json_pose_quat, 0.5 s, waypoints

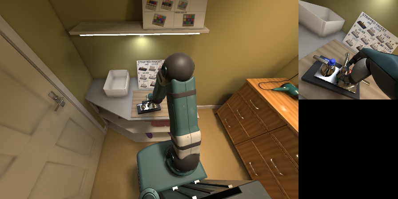R 534 48 106, 4 17 -98, 98 -17 1, 17, tips 14 24 125, 15 68 125, 7 43 65. Base. Head -12 52. Camera 14 157 821, 61 -13 -78, -21 -98 0
{"arm": {"position": [0.534, 0.048, 0.106], "rotation": [0.051, -0.763, -0.641, -0.072], "gripper": 0.017, "thumb": [0.014, 0.024, 0.125], "index": [0.015, 0.068, 0.125], "middle": [0.007, 0.043, 0.065]}, "base": [0.000, 0.000, 0.000], "head": [-0.211, 0.900]}

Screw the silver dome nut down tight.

{"arm": {"position": [0.533, 0.052, 0.106], "rotation": [-0.223, -0.415, -0.876, 0.102], "thumb": [0.015, 0.024, 0.125], "index": [0.015, 0.069, 0.125], "middle": [0.007, 0.043, 0.072]}, "base": [0.000, 0.000, -0.001]}
